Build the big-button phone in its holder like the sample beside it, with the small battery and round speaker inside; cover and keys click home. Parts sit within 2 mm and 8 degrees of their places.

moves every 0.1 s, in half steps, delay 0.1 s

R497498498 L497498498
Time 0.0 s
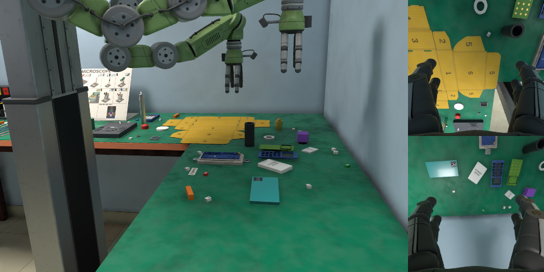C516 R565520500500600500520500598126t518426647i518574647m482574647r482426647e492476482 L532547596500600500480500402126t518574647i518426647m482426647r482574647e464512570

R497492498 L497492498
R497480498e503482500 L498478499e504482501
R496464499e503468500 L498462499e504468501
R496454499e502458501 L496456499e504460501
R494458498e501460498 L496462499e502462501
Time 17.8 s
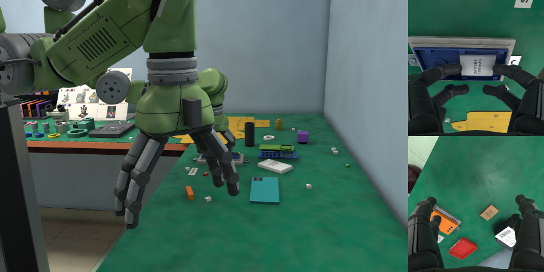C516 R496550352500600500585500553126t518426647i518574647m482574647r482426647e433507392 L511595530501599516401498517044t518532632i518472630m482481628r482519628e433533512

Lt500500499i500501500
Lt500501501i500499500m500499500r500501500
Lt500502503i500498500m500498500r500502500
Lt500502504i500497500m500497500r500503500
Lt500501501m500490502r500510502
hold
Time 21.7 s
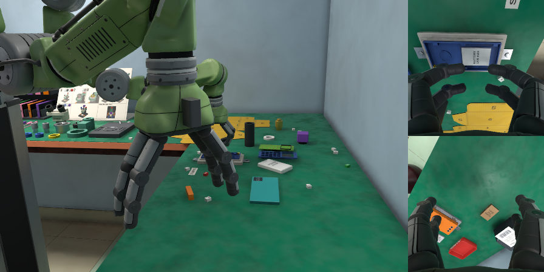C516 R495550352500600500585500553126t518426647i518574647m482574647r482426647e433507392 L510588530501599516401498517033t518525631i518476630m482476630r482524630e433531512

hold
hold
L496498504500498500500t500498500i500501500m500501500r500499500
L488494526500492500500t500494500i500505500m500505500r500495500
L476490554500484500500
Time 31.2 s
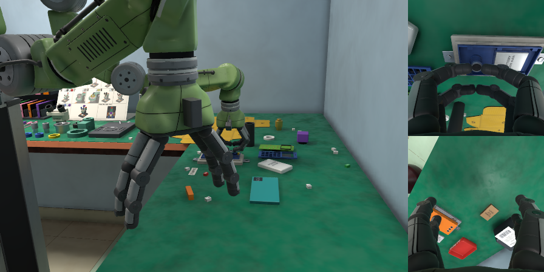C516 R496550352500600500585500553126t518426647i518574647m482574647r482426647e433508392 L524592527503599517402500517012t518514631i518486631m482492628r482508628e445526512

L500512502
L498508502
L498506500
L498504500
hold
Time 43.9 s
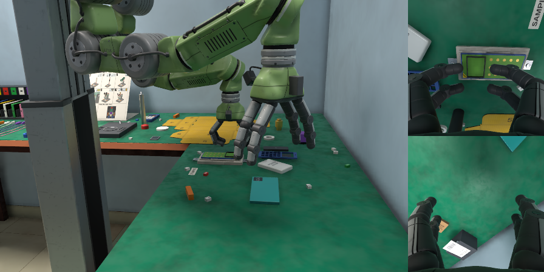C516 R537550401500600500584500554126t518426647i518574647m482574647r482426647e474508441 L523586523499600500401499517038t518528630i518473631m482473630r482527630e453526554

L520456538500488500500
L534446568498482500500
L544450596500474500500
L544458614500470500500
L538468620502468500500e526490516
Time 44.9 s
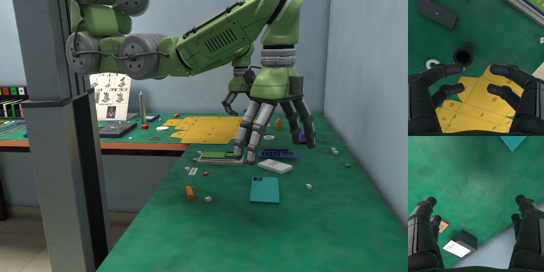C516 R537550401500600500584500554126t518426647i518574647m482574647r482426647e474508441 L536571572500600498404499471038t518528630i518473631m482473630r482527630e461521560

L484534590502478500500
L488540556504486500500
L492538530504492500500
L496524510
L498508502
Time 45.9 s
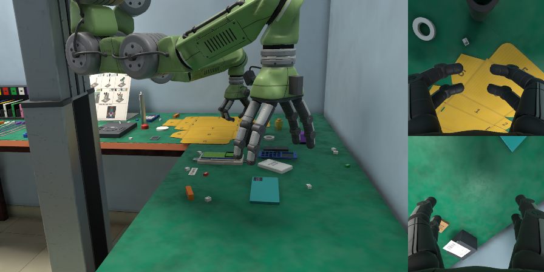C516 R537550401500600500584500554126t518426647i518574647m482574647r482426647e474508441 L534581589500600500410500457038t518528630i518473631m482473630r482527630e461525564

B499498506
B496494517
B493488530
B491483542
B490479553
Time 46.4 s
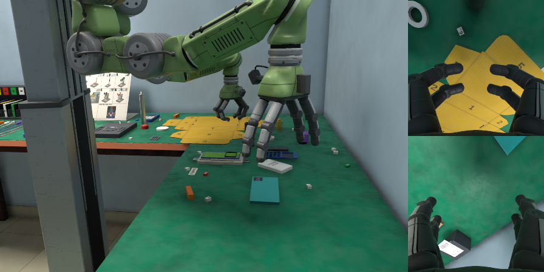C516 R541550406500600500580500559126t518426647i518574647m482574647r482426647e475508441 L527581593500600500412500452038t518528630i518473631m482473630r482527630e457525563

B488476562
B486474569
B485472574
B485470578
B485469579
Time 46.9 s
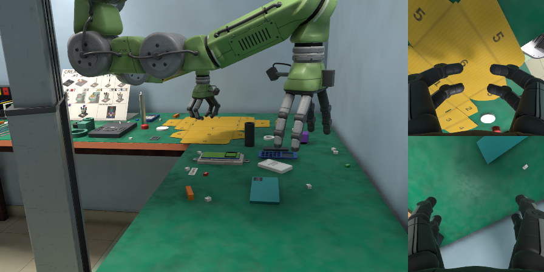C516 R557550423500600500564500577126t518426647i518574647m482574647r482426647e484508441 L497580601500600500427500432038t518528630i518473631m482473630r482527630e438525556

B485470578
B486471575
B487473569
B488476562
B489480554
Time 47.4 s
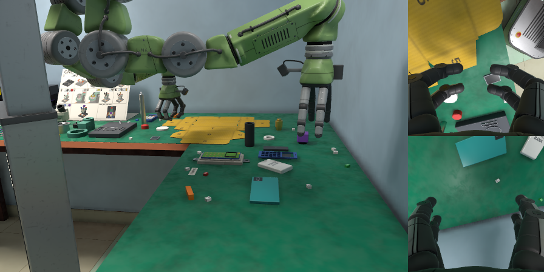C516 R569550446500600500540500592126t518426647i518574647m482574647r482426647e494508444 L463580601500600500448500415038t518528630i518473631m482473630r482527630e418525542

B491484543
B494488531
B496493519
hold
hold
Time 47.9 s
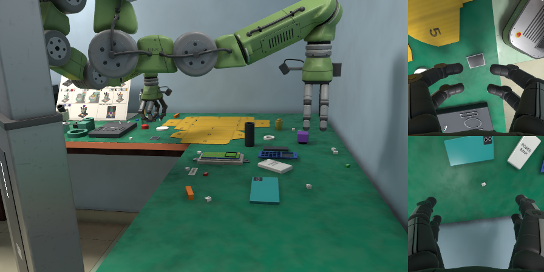C516 R572550458500600500529500596126t518426647i518574647m482574647r482426647e498508447 L448580599500600500459500409038t518528630i518473631m482473630r482527630e409525533

hold
hold
hold
hold
L498506499500518500500
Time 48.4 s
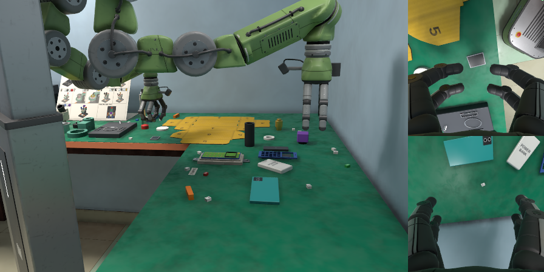C516 R571550458500600500529500596126t518426647i518574647m482574647r482426647e498508447 L448580599500600500459500409038t518528630i518473631m482473630r482527630e409525533

L498518499500538500500
L498528499500558500500
L498532499500568500500
L498532499500574500500
L497532497500574500500
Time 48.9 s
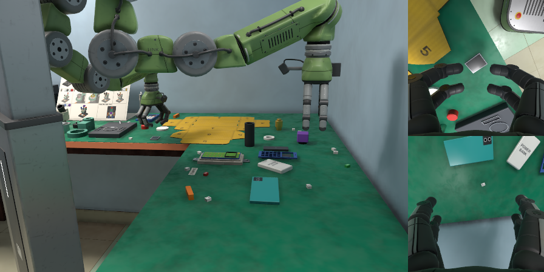C516 R571550458500600500529500596126t518426647i518574647m482574647r482426647e498508447 L448586599500600500424500435038t518528630i518473631m482473630r482527630e409528533

L497534497501576498500
L498534499501574498500
L496530499502566501500
L496524499502556501500
L498518499500544500500
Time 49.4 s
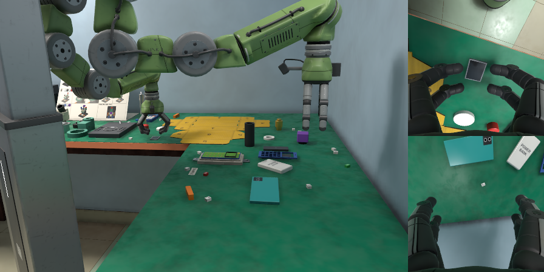C516 R571550458500600500529500596126t518426647i518574647m482574647r482426647e498508447 L447595599499600500400499494038t518528630i518473631m482473630r482527630e408533532

L498516499500532500500
L498516499501516498500
L498518499
L498512499500500500500
hold
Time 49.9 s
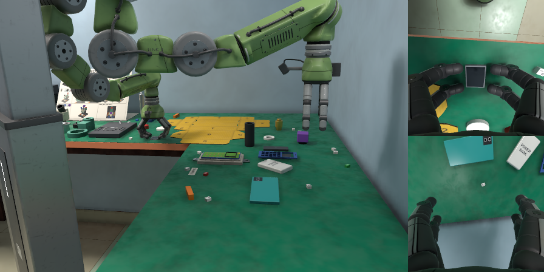C516 R571550458500600500529500596126t518426647i518574647m482574647r482426647e498508447 L447600598500600500401500514038t518528630i518473631m482473630r482527630e408535532

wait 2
Lt500494501i500505500m500505500r500495501
Lt500489501m500510500r500490501
Lt500496500i500505500m500505500r500495500
Lt500501500i500505500m500505500r500495500
Lt500503499i500503499m500503499r500498499
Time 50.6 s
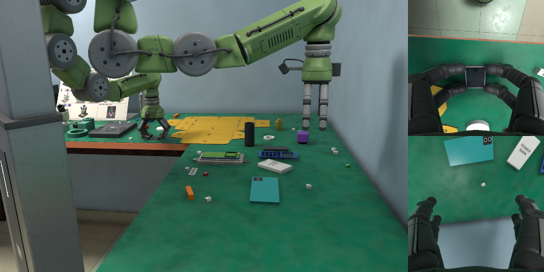C516 R571550458500600500529500596126t518426647i518574647m482574647r482426647e498508447 L447600599500600500401500514028t518520631i518477631m482478631r482521631e408535532

Lt500500498i500505497m500505497r500495497
hold
Lt500499499i500504498
hold
hold
L497496500
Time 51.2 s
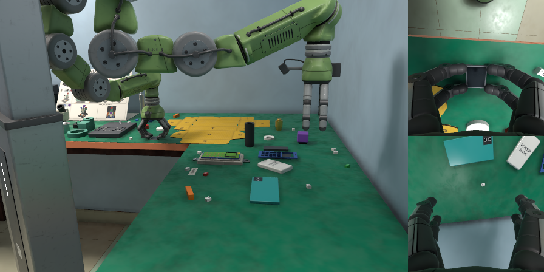C516 R571550458500600500529500596126t518426647i518574647m482574647r482426647e498508447 L448600598500600500401500514027t518522629i518479630m482479630r482522630e408535532

L497490500
L503472500500500497500i500503499
L513450498
L533434489
L562432477
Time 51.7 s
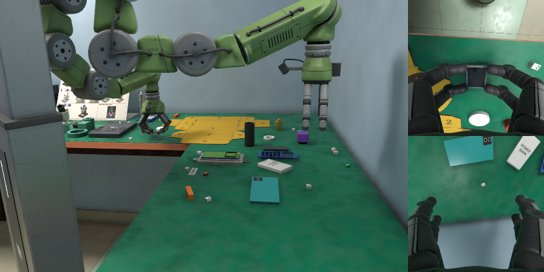C516 R571550458500600500529500596126t518426647i518574647m482574647r482426647e498508447 L449593598501600500401501514027t518523629i518479630m482479630r482522630e408533532

L587440466499502502500
L600456460
L603470451e543484511
L601480444e544488506
L599488437e544488501
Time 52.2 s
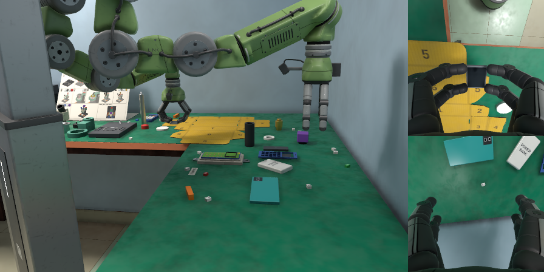C516 R572550458500600500529500596126t518426647i518574647m482574647r482426647e498508447 L473581588499600500401499515027t518523629i518479630m482479630r482522630e417527535

L595494432500502497500e545488496
L591500425e543490492
L584504420e544492488
L578506414e544492485
L574510411498502499500e542494481
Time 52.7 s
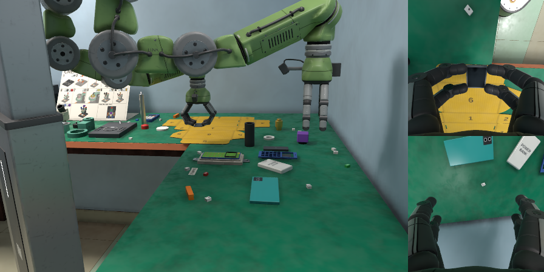C516 R571550458500600500529500596126t518426647i518574647m482574647r482426647e498508447 L498580568500600501401500515027t518523629i518479630m482479630r482522630e429524533

L568512405e539494478
Re502498501 L563514401e538496474
L556516398
L549520397
L540520400498502499500m500504499
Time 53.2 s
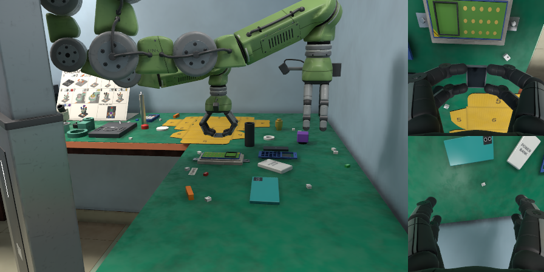C516 R572550458500600500529500596126t518426647i518574647m482574647r482426647e498508447 L516584542499600501401499516027t518523629i518479630m482479630r482522630e439523527

L531520411
L521518429
L514516449m500504498
L508510470
L502504486
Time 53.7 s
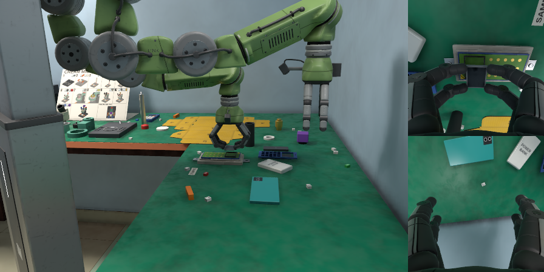C516 R572550458500600500529500596126t518426647i518574647m482574647r482426647e498508447 L523590523499600500401499517027t518523629i518479630m482479630r482522630e446522519

hold
hold
hold
hold
L499508502501500498500
L499516502504500498500
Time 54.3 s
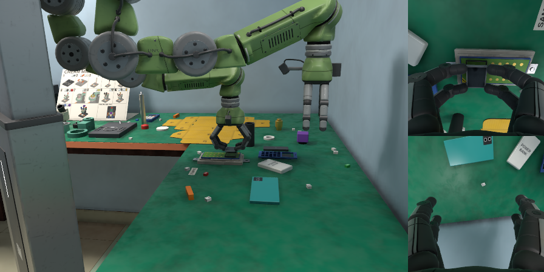C516 R572550458500600500529500596126t518426647i518574647m482574647r482426647e498507447 L523590522500600500401500517027t518523629i518479630m482479630r482522630e446522519

L497516500
L497512500
L497508500
L497506500
L497502500
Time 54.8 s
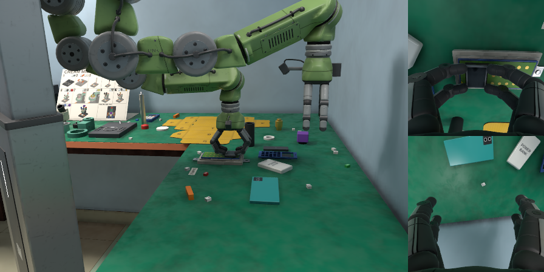C516 R572550458500600500529500596126t518426647i518574647m482574647r482426647e498507447 L523594522500600502401500517027t518523629i518479630m482479630r482522630e446523518

hold
hold
L497498500500498500500i500502499m500502499r500497499
Lt500499500i500501500m500501500r500499500
Lt500501500i500499500m500499500r500501500
Lt500502500i500498500m500498500r500502500
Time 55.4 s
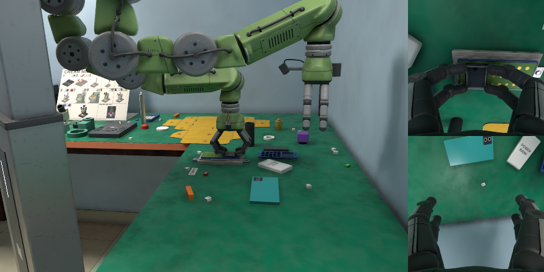C516 R572550458500600500529500596126t518426647i518574647m482574647r482426647e498507447 L523594522500600502401500516027t518523629i518479630m482479630r482522631e446523518

Lt500503500i500497500m500497500r500503500
Li500497500m500497500
Lt500501501
Lt500500501
L497494500i500499501m500499500
L497486500
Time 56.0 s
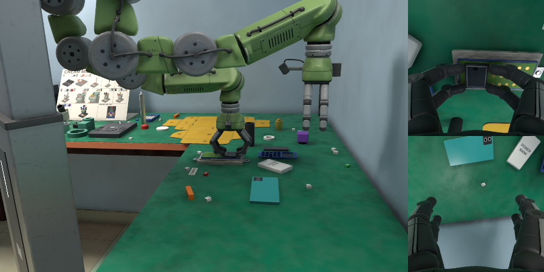C516 R572550458500600500529500596126t518426647i518574647m482574647r482426647e498507447 L523594522500600502401500516034t518526630i518476630m482476630r482525631e446523518

L497472500
L497454500
L497456500
L497474500
L497494500
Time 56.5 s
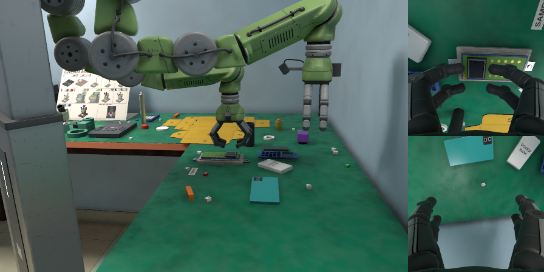C516 R572550458500600500529500596126t518426647i518574647m482574647r482426647e498507447 L523586522501600502401500516034t518525630i518475631m482475630r482525631e446521518

hold
hold
R494510529t500505500i500495500m500495500r500505500 L487492528500494500500
R491524560500498500500t500511500i500489500m500489500r500511500 L475482560500486500500
R486538590500496500500t500511500i500489500m500489500r500511500 L462474591500476500500
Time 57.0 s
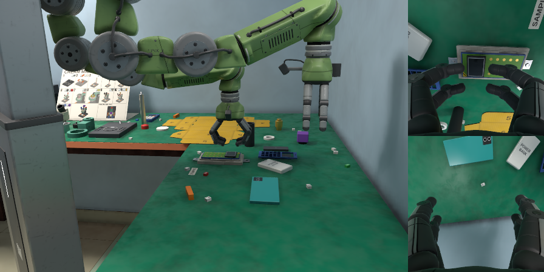C516 R571551460500600500529500596126t518427647i518572647m482572647r482428647e498508448 L523585524500600502401500515034t518525630i518475631m482475630r482525631e445520519

R485546610500496500500t500509499i500489499m500489499r500511499 L453472607500472500500
R484550618501496498500t500507500i500489500m500489500r500511500e506518524 L445470611500470500500e467504535
R484550618501496498500t500505500i500489500m500489500r500511500 L441468610500468500500
R483550615501496498500t500506500i500488500m500488500r500512500 L439466606500468500500
R485550616501496498500t500507500i500489500m500489500r500511500 L436466603502470501500
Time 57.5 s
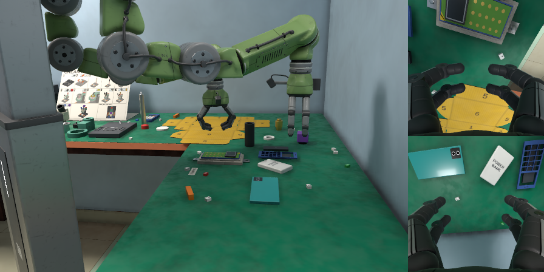C516 R568563487499600499526501597095t518443647i518554647m482554647r482446647e499514457 L511578551501600501401501490034t518525630i518475631m482475630r482525631e436521528

R485550616501496498500t500508500i500496500m500496500r500504500 L429466602502468501500
R485548616503496497500t500508500i500496500m500496500r500504500 L426468599499468502500
R486544606504496498500t500509500i500497500m500497500r500503500 L421468596499468502500
R488538587t500508500i500482498m500482498r500518498 L416468592502468501500
R491528566501498498500t500498500i500498500m500498500r500502500 L412466588502468501500
